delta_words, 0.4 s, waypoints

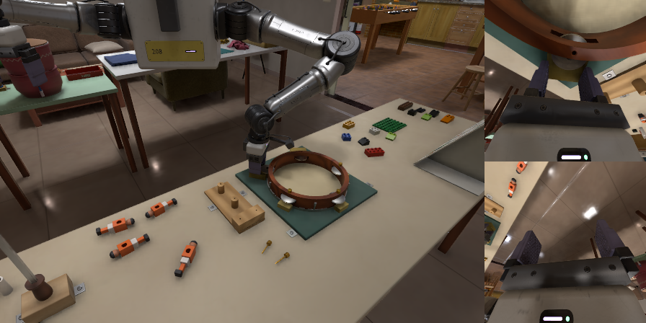R -507 182 581, 0 100 0, -100 0 1, 94. L 50 526 723, 0 100 0, -33 0 -95, 53. Base. Camera 574, 0 58 82, 100 0 0

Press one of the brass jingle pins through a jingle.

R right 0 L right 1 cw 1 close 19 B500500500
